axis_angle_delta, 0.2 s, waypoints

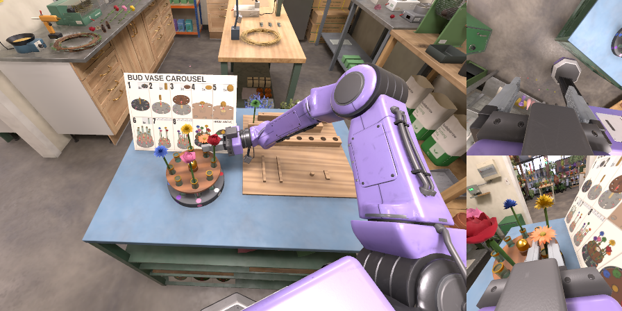R 595 -125 134, 33 93 -18, 94 -34 -4, 18. L 374 453 443, 0 0 -100, 0 -100 0, 94. Base. Head -23 50. Camera 122 -30 636, 60 -25 -76, -38 -92 0

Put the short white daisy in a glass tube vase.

right position: -0.1 -0.3 0.0
left position: 0.0 0.0 0.0
base: 0.0 0.0 0.0
